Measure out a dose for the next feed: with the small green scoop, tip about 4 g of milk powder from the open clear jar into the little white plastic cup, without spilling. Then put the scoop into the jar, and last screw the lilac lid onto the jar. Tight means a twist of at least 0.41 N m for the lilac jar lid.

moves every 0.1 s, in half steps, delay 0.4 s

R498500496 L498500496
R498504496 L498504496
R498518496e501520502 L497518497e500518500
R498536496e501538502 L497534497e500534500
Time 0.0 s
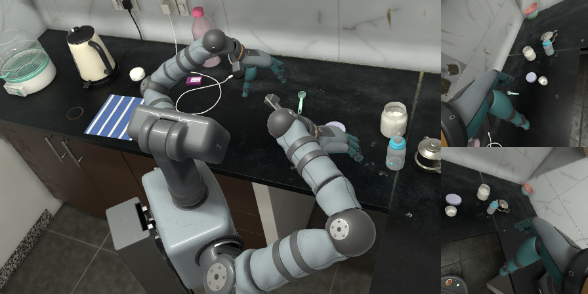C547 R518717428500600500593500538096t515488623i521606624m504606625r487607622l472604602e518676355 L483722507500600500407500462096t515512623i521394624m504394625r487393622l472396602e405710505

R499544498e501544502 L498544496e500544500
R499542498e501544502 L498542496e501544502
R498536496e501542502 L497536497e497532499
R498522496e498528501 L497522497e495516498
Re499510503 Le497502499
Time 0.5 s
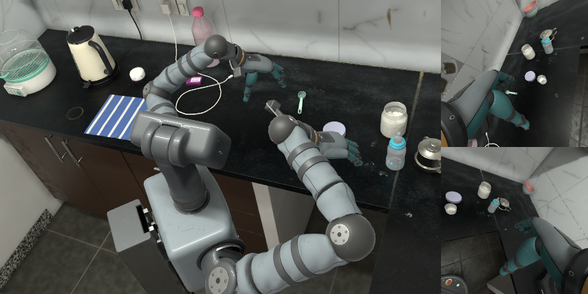C547 R518724429500600500593500538096t515488623i521606624m504606625r487607622l472604602e518683355 L483729507500600500407500462096t515512623i521394624m504394625r487393622l472396602e405717505

hold
hold
hold
hold
R498500496
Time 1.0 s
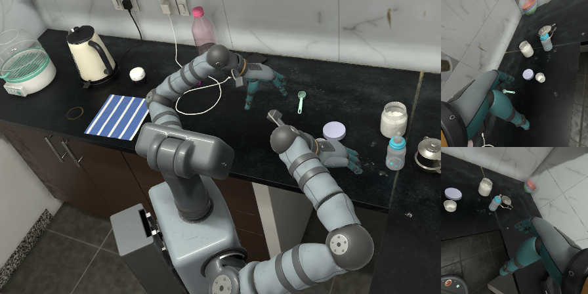C547 R518729429500600500593500538096t515488623i521606624m504606625r487607622l472604602e518688355 L483734507500600500407500462096t515512623i521394624m504394625r487393622l472396602e405722505

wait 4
Re502502504 L514506502494488492500e515522504
L533514505488474483500e531542510
L553522507483462477500e532540508
L564530511478452470500e530540504
L570532515475450468500e534546502
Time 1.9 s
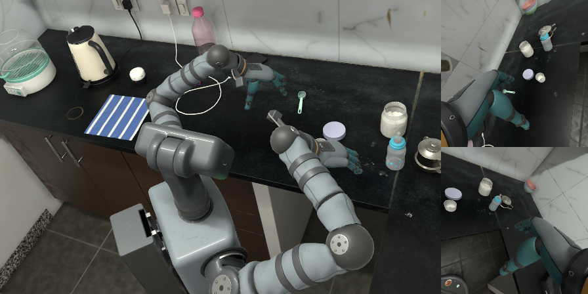C547 R518729428500600500593500538096t515488623i521606624m504606625r487607622l472604602e518689355 L484735507502600498409501459096t515512623i521394624m504394625r487393622l472396602e406724505

L573534516474450466500
L578536518476450465500
L581538519477450462500
L588542520478452460500
L592546520479458457500
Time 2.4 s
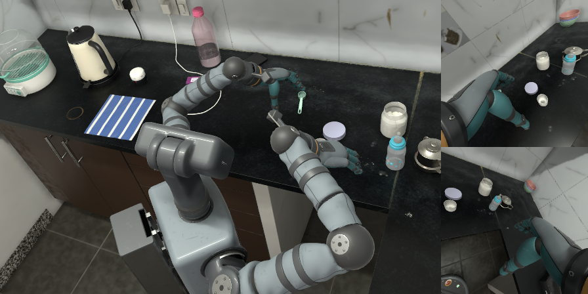C547 R518729428500600500593500538096t515488623i521606624m504606625r487607622l472604602e518689355 L504743511533593484437509423096t515512623i521394624m504394625r487393622l472396602e415737507

L598546520480466454500
L604548517481472452500
L606550512482482455500
L601554506487490460500
L586556501491496471500e558538452
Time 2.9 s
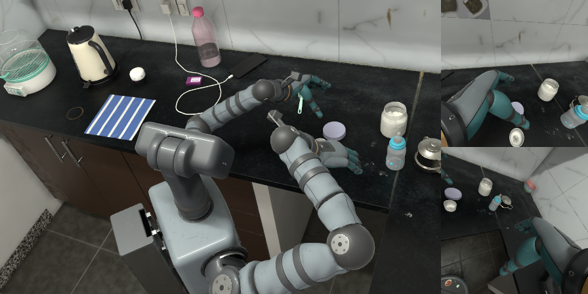C547 R518729428500600500593500538096t515488623i521606624m504606625r487607622l472604602e518688355 L534755518575565487479505402096t515512623i521394624m504394625r487393622l472396602e431757500

L567556494497498484500e549520463
L548544494e541512469
L530534493
L512518497500500500500
hold
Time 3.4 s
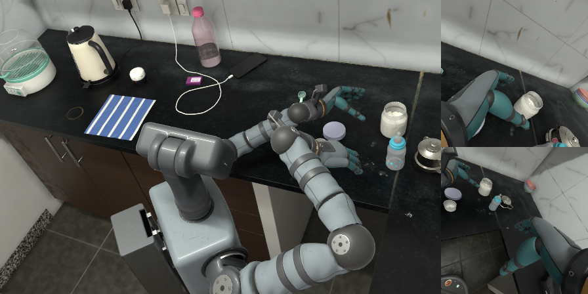C547 R518729428500600500593500538096t515488623i521606624m504606625r487607622l472604602e518689356 L558768519590542487486500401096t515512623i521394624m504394625r487393622l472396602e448770487

hold
hold
L499498498
hold
L503502497
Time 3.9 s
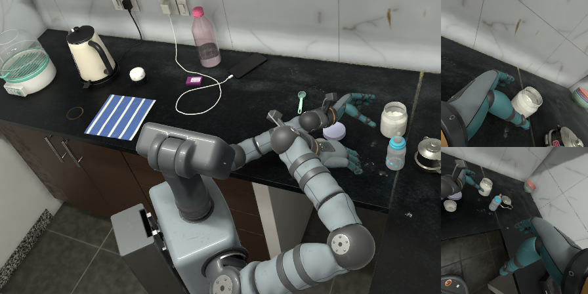C547 R518729428500600500593500538096t515488623i521606624m504606625r487607622l472604602e518689356 L562773518590541487486500401096t515512623i521394624m504394625r487393622l472396602e451771484

L512506497
L523512497
L531516495
L536520493
L539518494
L536516493
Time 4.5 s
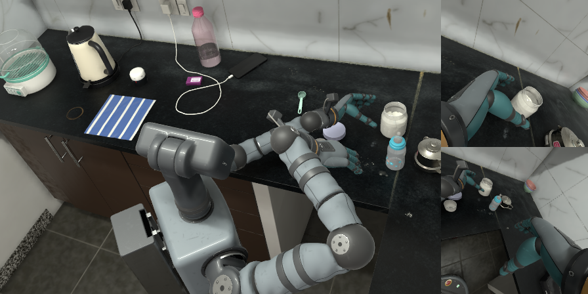C547 R518729429500600500593500538096t515488623i521606624m504606625r487607622l472604602e518689356 L564774518590541487486500401096t515512623i521394624m504394625r487393622l472396602e454770483

L529512491
L523510492
L515506495
L509502496t500495501i500505501m500506500r500506500l500504502
Lt500489501i500511501m500511500r500511500l500508504
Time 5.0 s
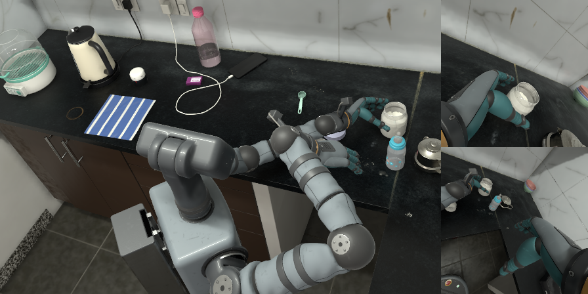C547 R518729428500600500593500538096t515488623i521606624m504606625r487607622l472604602e518689356 L575780517590541487485500401096t515512623i521394624m504394625r487393622l472396602e464767478

Lt500489501i500512501m500512500r500512500l500508504
Lt500487500i500512500m500512500r500512500
Lt500497500i500501500m500501500r500506500l501505502
Lt500488501i500505501m500502500r500504500l501505502
Lt501478500i500510501m500504500
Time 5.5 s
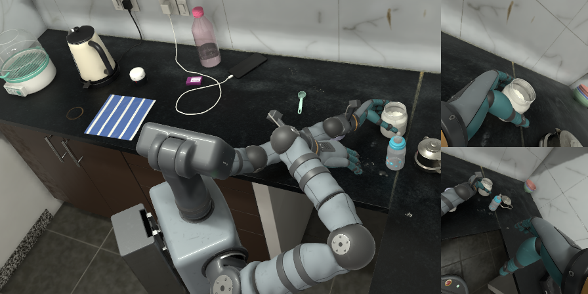C547 R518729428500600500593500538096t515488623i521606624m504606625r487607622l472604602e518689356 L578781516590541487486500401088t515505624i521403626m504402625r488401622l472401605e468766476

Lt501468498i499516501m500508500l500502501
Li499516500m500509500
Lt501470496i499518499m500510499r500504500l500502501
hold
hold
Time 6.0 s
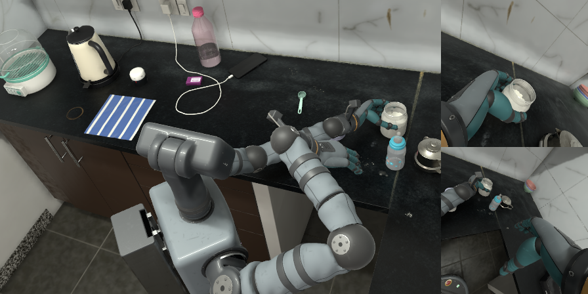C547 R518729428500600500593500538096t515488623i521606624m504606625r487607622l472604602e518689356 L578781516590541487486500401072t515495625i521408626m504407625r488410622l473408608e468766476

Lt501469496m501510500r500505500l500502500
Lt501468495i499519499m501511499l500502500
hold
hold
hold
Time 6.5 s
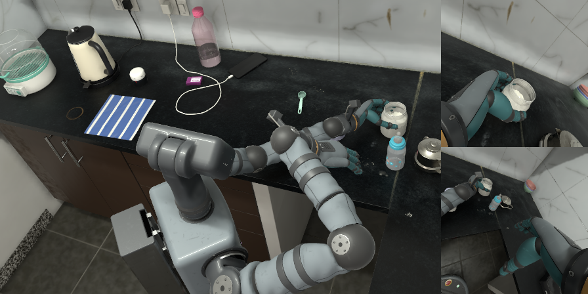C547 R518729428500600500593500538096t515488623i521606624m504606625r487607622l472604602e518689356 L578781516590541487486500401071t516494625i521409625m504407625r487410621l473410609e468766476

L495498498m500512499l500502500
L494496496t501469496
Lt501471496i499518499m500511499
Li499517500
Lt501472497
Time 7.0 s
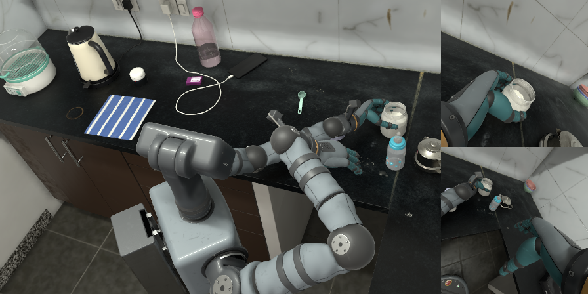C547 R518729428500600500593500538096t515488623i521606624m504606625r487607622l472604602e518689356 L578781516590541487486500401071t516494625i521409625m504408625r487411621l473413609e467766476

Lt501473497
Li500516500m501510500
Lt501474498
hold
hold
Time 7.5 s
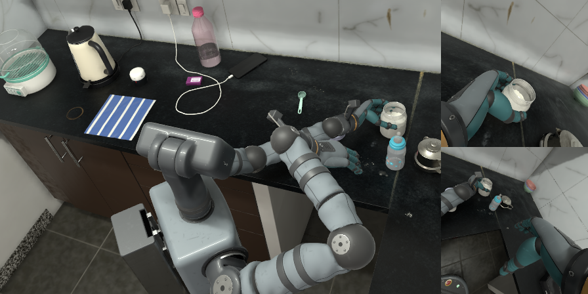C547 R518729428500600500593500538096t515488623i521606624m504606625r487607622l472604602e518689356 L578781516590541487486500401071t516495625i521409625m503408625r487411621l473414609e467766476

L497486497t501469496i499517499m500511499
L494474496t502466495i499519499m500512499r501504500
L474458492t502465495
L451450483499502498500e455516527
L435458472499506498500
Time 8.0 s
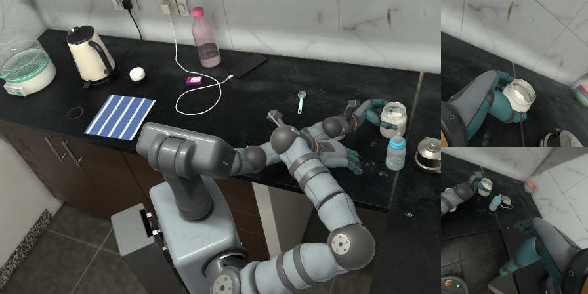C547 R518729428500600500593500538096t515488623i521606624m504606625r487607622l472604602e518689356 L578781516590541487486500401071t515495625i522410625m504409625r487412622l473414609e467766476

L427472464500508500500
L429486457500508500500
L432494451500508500500
L438498444500506500500e442520502
L443498436500508500500
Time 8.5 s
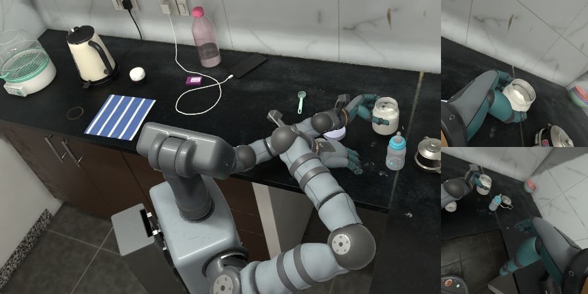C547 R518729428500600500593500538096t515488623i521606624m504606625r487607622l472604602e518688356 L567771512590541485483500401070t516495625i521410625m503409625r487412622l473414609e453772482

L451498430500508500500
L460498426499508498500
L471500421499508498500
L479504418500508500500e491520475
L488512418500506500500e498520470
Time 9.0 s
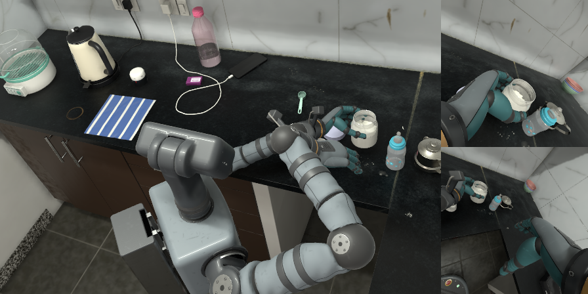C547 R518729428500600500593500538096t515488623i521606624m504606625r487607622l472604602e518688356 L549770497589541479477500403070t516495625i521410625m503409625r487412622l473414609e438778482

L494520422500506500500e499522463
L496528436e497520464
L498534455500504500500
L500530476
L498520490
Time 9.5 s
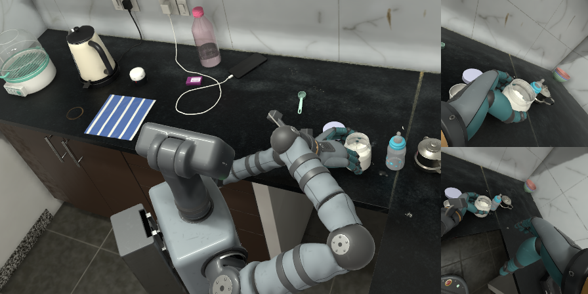C547 R518729428500600500593500538096t515488623i521606624m504606625r487607622l472604602e518689356 L543772476587541474471500404070t516495625i521410625m503409625r487412622l473414609e434784473

L497510497
hold
L499498498
hold
hold
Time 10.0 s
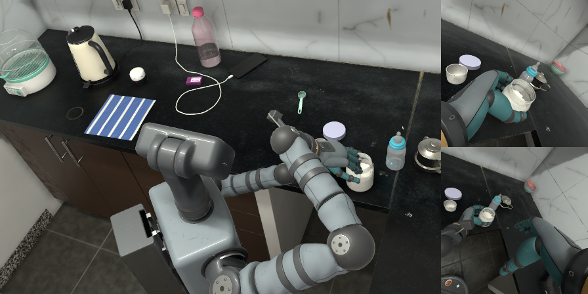C547 R518729428500600500593500538096t515488623i521606624m504606625r487607622l472604602e518689356 L543780467587541472469500405070t516495625i521410625m503409625r487412622l473414609e432787468

hold
hold
hold
L497502499
L497504499
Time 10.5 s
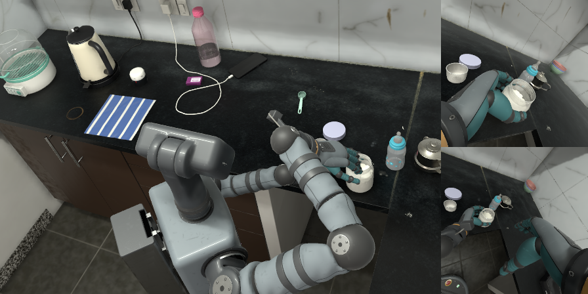C547 R518729428500600500593500538096t515488623i521606624m504606625r487607622l472604602e518689356 L543780467587541472469500405070t516495625i521410625m503409625r488412622l473414609e432787468

L499506498
L499506498
L499506498
L497506499
L497506499
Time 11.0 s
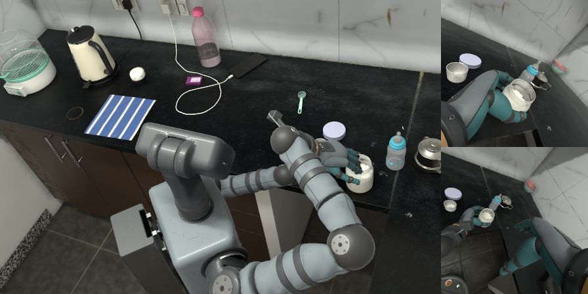C547 R518729428500600500593500538096t515488623i521606624m504606625r487607622l472604602e518689356 L543780467587541472469500405070t516495625i521410625m503409625r488412622l473414609e432787468

L497506499
hold
hold
Rm500499500
Ri498500500m500488501r500494501l500499500
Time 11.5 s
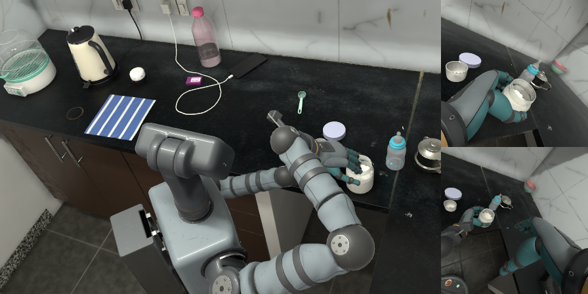C547 R518729428500600500593500538096t515488623i521606624m504606625r487607622l472604602e518689356 L543781467587540472469501405070t517495625i522410625m504409625r488412621l473414609e432787468

Ri496500500m500457488r500467498l502482507
Ri495500500m502442464r502438474l505451500
Rm502455454r502444453l507437475
Ri498500500m502479464r503467451l505454453 Lt499465495r500504500
Rr502492471l503482460
Rm500498493l500499479
Rm500499496l501500496
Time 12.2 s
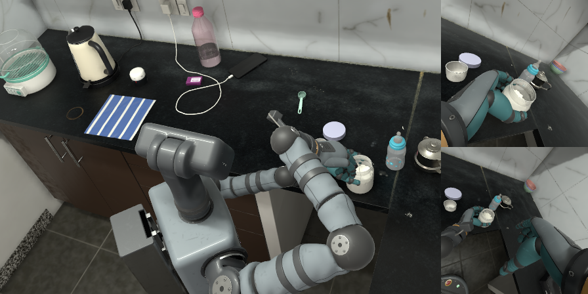C547 R518729428500600500593500538074t515488623i516605624m505549594r488547599l476556603e518689356 L543781467587540472469501405070t517495625i522410625m504409625r488412621l473414609e432787468

Rr500501496l501501496 L497498499500500500500
hold
Rr500500498l500500499
Rr500500499l500500499
L497498499
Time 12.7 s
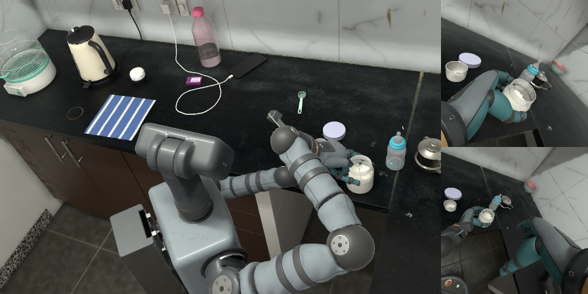C547 R518729428500600500593500538072t515488623i516605624m506543575r490540569l479538562e518689356 L543781467587540472469501405070t516495625i522410625m504409625r488412621l473414609e432787468

Rl500501500
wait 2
Rt500503501i500498501 Lt500474498i499514500m501509500r500503500
Rt500508501i499492501 Lt500491500i500505500m500503500r500501500
Rt500511501i499489501 Lt500501500i500499500m500499500r500499500
Rt500511501i500488501 Lt500501500i500499500m500499500r500498500l500498500
Rt500512500i500487500 Lt500501500i500498500m500498500r500498500l500497500
Rt500512500i500487500 Lt500501500i500498500m500497500r500497500l501499500
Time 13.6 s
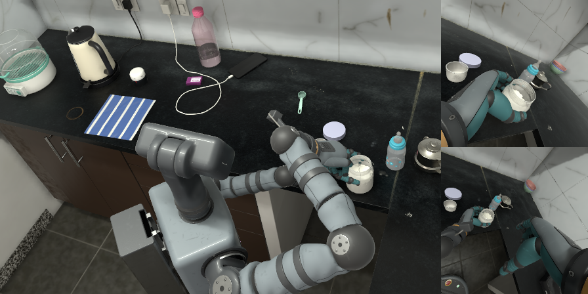C547 R518729428500600500593500538067t515491624i515602625m506543575r490540566l479539560e518689356 L543781467587540472469501405071t516496625i521410625m503409626r487412622l473414609e432787468

Rt500511500i500489500 Lt500506500i500494500m500494500r500493500l501497499
Rt500511500i500488500 L499500498t500512499i500490500m500490500r500490500l500489496
Rt500511500i500488500 Lt500512499i499493501m501491500r500491500l499488496
Rt500510500i500488500 Lt500506499i499497500m501495500r500492500
Rt500509500i500495500 Lt500501500i499498500l499495497
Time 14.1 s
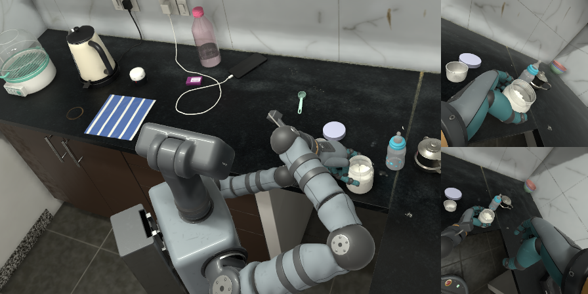C547 R518729428500600500593500538039t515509625i515582625m506543575r490540566l479539560e518689356 L543781467587540472469501405079t515500625i522406625m503405626r487408622l473412609e431787468

Rt500505500i500498500
Rt501507498i501491498m500500499r500500499l500500499
Rt500501500i500497500
Rt500503499i500496499
Rt500513497i501490497m500500498r500500498l500500498
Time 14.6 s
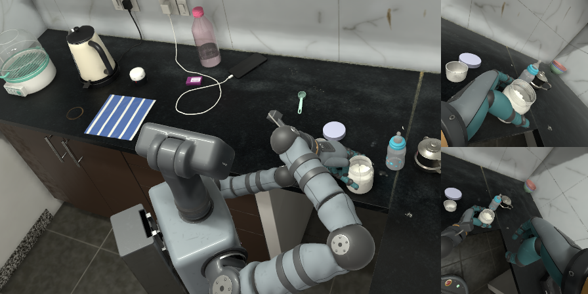C547 R518729428500600500593500538019t515523625i515570626m506543575r490540566l479539560e518689356 L543781467587540472469501405096t515510624i521398626m504396626r487396622l472400605e432787468

Rt499500500i499500500m500500501r500500501l500500501 L496496500
Rt500506499i500494499m500500499r500500499l500500499 L476488506
Rt500494502i499508502m500501502r500500501l500500501 L454478514501500502500
L437460530508500508500
R497500499503502501500 L431446546515502515500e465456575
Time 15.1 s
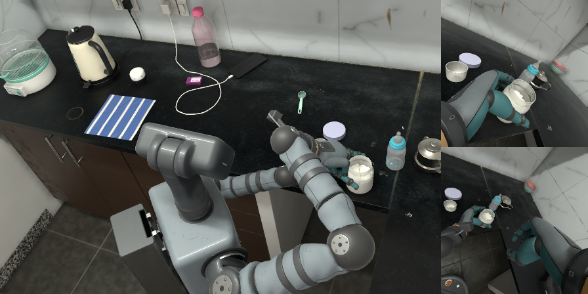C547 R518729428500600500593500538004t515533622i516560623m506543573r490540565l479540558e518689356 L543781467587540472469501405096t515510624i521397625m504396626r487396622l472401605e431787468

R495506509510510507500 L450450559529506526500
R493514518519520513500 L473464571540508537500t500496501i500504501m500502500r500502500l500504502
R491522528529530520500 L484472577544510540500t500490501i500510501m500508500r500508500l500508504
R487528534536536528500 L485476579545512541500t500487500i500513500m500511499r500512500l500512504
R485528535538540531500 L482476582544512544500t500490500i500510500m500511500r500512500l500511502
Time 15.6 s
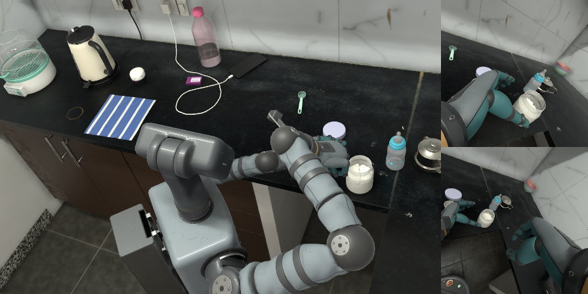C547 R518730429498600503594501535014t515527624i515567625m506544575r490540566l478540559e518689356 L528771478581554476467509406096t515510624i521397625m504396626r487396622l472401605e423778483

R487526534536542532500 L480478583540512546500t500491499i500509499m500512500r500512500
R487526534536542532500 L479482586537516545500t500489500i500511500m500512500r500512500l500504500
R486526532535542535500 L479484590536518545500t500498500i500499500m499500500r500504500l500498500
R486524532531542536500 L477486596534520546500t500490500i500503500m500502500r500504500l500501500
R488524532530544537500 L478490599530524548500t500499500i500502500m500502500r500502500l500502500
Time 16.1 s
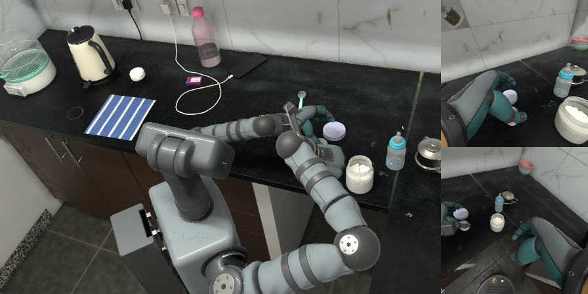C547 R514737441480590538598520504014t515527624i515567625m506544575r490540566l478540559e522696358 L522766502549587498448528419070t515496625i521412626m504410625r487411622l473416609e425758500

R489524529528544538500 L480494603527528545500t500496500i500504500r500504500
R488524527528542538500 L480498603525532541500i500504500m500505500r500502500
R488522527526542539500 L483504604523534536500t500491499i500504500m500502500
R489522525523544542500 L487508604519536533500t501480497i500510499m500504499
R491522524520544541500 L491516603518538525500t500498500i500502500m500502500
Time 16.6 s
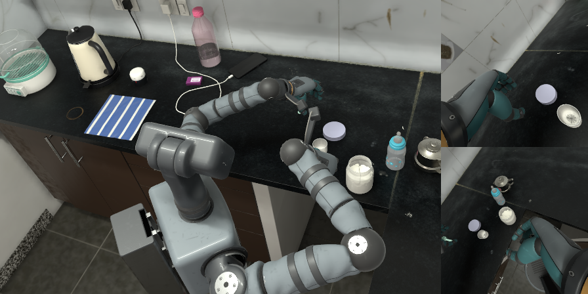C547 R511743452476565572580555477014t515527624i515567625m506544575r490540566l478540559e525705362 L515763531509598519422519441054t515487625i521418626m504417625r487419622l472418609e428745506

R489522525520542541500 L495526596516538517500t499507501i500498500m500501500
R489522525519542542500 L497544571514530511500
R490520522517542543500e501532517 L499560542510520507500
R490518517515538539500 L500558520
R491516515513532534500 L500544504504504500500
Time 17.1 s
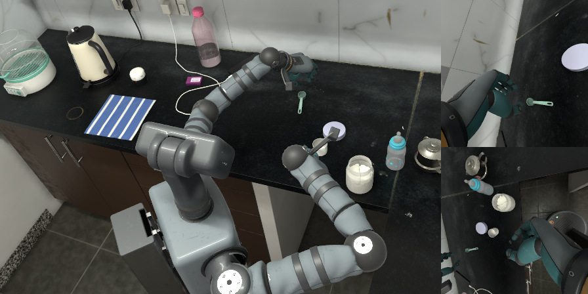C547 R508748461490540591540586467014t515527624i515567625m506544575r490540566l478540559e527715366 L511767561492593535404502474042t515479624i521423625m504421625r487420622l472418609e437740506

R492512512510524526500 L500524496
R494508507506518519500
R496504502504510509500
hold
hold
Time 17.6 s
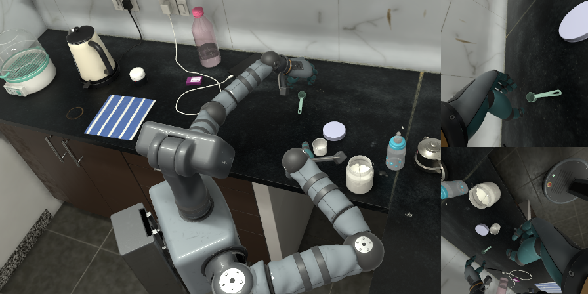C547 R507753467510527596497596473014t515527624i515567625m506544575r490540566l478540559e527723370 L511780568493591540401500483050t514486625i521421625m504421625r487420622l472418609e440743505

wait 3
R498498495 L498498495
hold
L498498495
hold
hold
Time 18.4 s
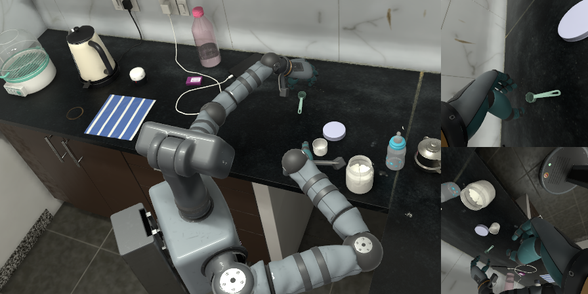C547 R507753468513526596492596475014t515527624i515567625m506544575r490540566l478540559e527724371 L512780568493591540401500483050t514486625i521421625m504421625r487420622l472418609e440743505

L498508496
L498518496
L498530495
L498536495
L498534495
L498530495
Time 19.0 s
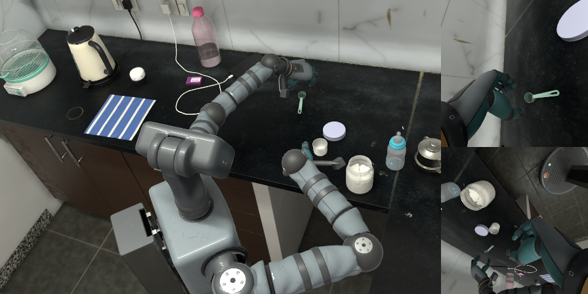C547 R507753468513526596492596475014t515527624i515567625m506544575r490540566l478540559e527724371 L512783567493591540401500483050t514486625i521421625m504421625r487420622l472418609e440744504

L498522495
L498514496t501497500i500503500m500503500r500503500l500503500
L497506497t501495500i500505500m500505500r500505500l500505500
Lt500495500r500505500l500505500
Lt500495500i500505500m500505500r500505500l500505500
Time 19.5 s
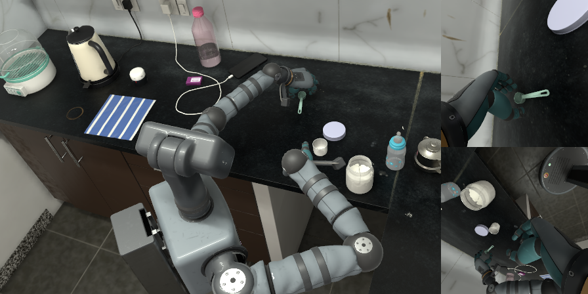C547 R507753468513526596492596475014t515527624i515567625m506544575r490540566l478540559e527724371 L511792567493591540401500483050t514486625i521421625m504421625r487420622l472418609e440748503

Lt500495500i500505500m500505500r500505500l500505500
Lt500495500i500505500m500505500r500506500l500505500
Lt500495500i501505500m500505500r500506500l500505500
Lt500495500i501505500m500505500r500506500l500505500
Lt500494499i500505500m500505500r500506500l500505500
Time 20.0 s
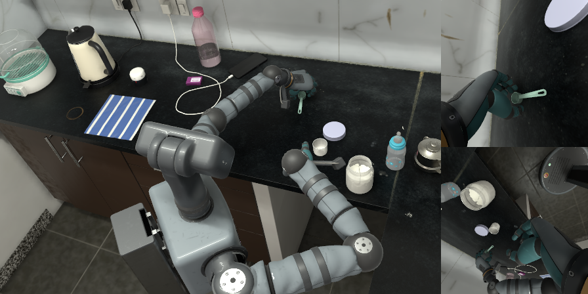C547 R507753468513526596492596475014t515527624i515567625m506544575r490540566l478540559e527724371 L511793567493591540401500483035t515478625i520429625m504429625r487428622l472426609e440748503

Lt500494499i500505500m500505500r500506500l500505500
Lt500497500i500505500m500502500r500506500l500505500
Lt499500500i500501500m500501500l500506500
Lt500493498i500503499m500502499
Lt501486496i499506498m500503499
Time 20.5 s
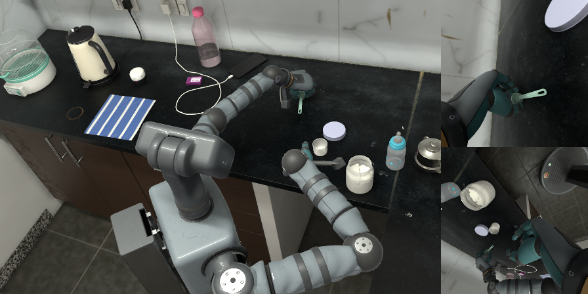C547 R507753468513526596492596475014t515527624i515567625m506544575r490540566l478540559e527724371 L511793567493591540401500483023t515473624i521435626m504434626r487436622l472433609e440748503

Lt502481494i499508497m500505498
Lt502483495i499509497
Li500510497m500507497r500502500l500501500
Lt501490498i500508498m500506498
Lr500501500
